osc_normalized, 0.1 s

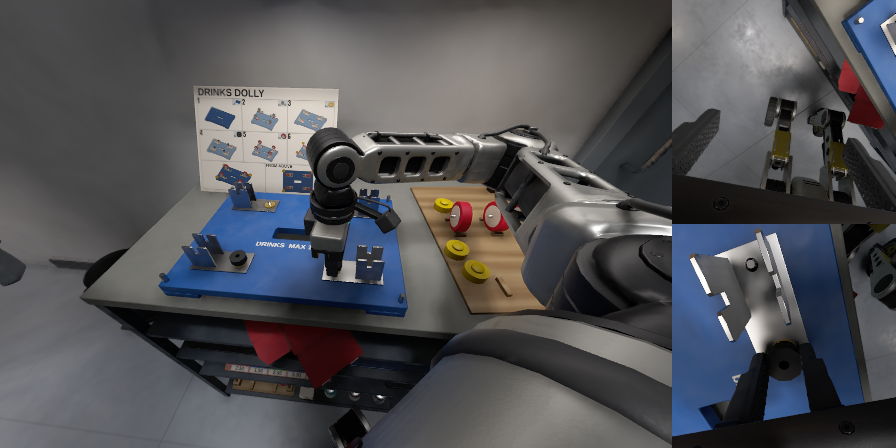R 333 -193 923, 0 0 -100, -71 70 0, 29. L 359 179 1108, 0 0 -100, 0 -100 0, 110. Base. Head -34 42. Camera 109 -47 1260, 62 -42 -67, -56 -83 0

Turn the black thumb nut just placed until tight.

[0.000, 0.000, 0.000, 0.000, 0.000, -0.327, 1.00, 0.000, 0.000, 0.000, 0.000, 0.000, 0.000, -1.00, 0.000, 0.000, 0.000, 0.000, 0.000]
